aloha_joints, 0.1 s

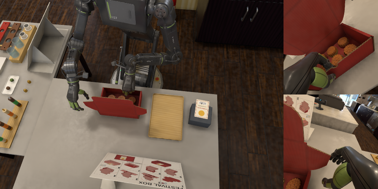R joints 34 13 -24 96 22 -80 40, 573 -90 929, 3 35 -94, 100 -9 0, 57, tips 15 11 124, 21 83 125, 4 83 125, -12 83 121, -27 85 109. L joints 11 22 -45 122 -7 -90 55, 390 97 827, 3 -1 -100, -99 -11 -2, 0, tips 16 -40 123, 24 -52 124, 8 -51 123, -10 -43 55, -22 -42 51. Torso joints 459. Base. Camera 917 401 2011, -41 -16 -90, -29 96 -4
[0.196, 0.386, -0.790, 2.126, -0.123, -1.572, 0.957, 0.00, 0.016, -0.040, 0.123, 0.024, -0.052, 0.124, 0.008, -0.051, 0.123, -0.010, -0.043, 0.055, -0.022, -0.042, 0.051, 0.599, 0.226, -0.421, 1.668, 0.376, -1.394, 0.695, 0.59, 0.015, 0.011, 0.124, 0.021, 0.083, 0.125, 0.004, 0.083, 0.125, -0.012, 0.083, 0.121, -0.027, 0.085, 0.109, 0.459, 0.000, 0.000, 0.000]

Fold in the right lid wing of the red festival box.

[0.184, 0.389, -0.796, 2.096, -0.124, -1.547, 0.963, 0.00, 0.020, -0.070, 0.106, 0.020, -0.037, 0.117, 0.005, -0.038, 0.116, -0.011, -0.044, 0.055, -0.021, -0.042, 0.051, 0.590, 0.206, -0.439, 1.677, 0.349, -1.396, 0.715, 0.59, 0.015, 0.011, 0.124, 0.021, 0.083, 0.125, 0.004, 0.083, 0.125, -0.012, 0.082, 0.122, -0.027, 0.085, 0.109, 0.459, 0.000, 0.000, 0.000]
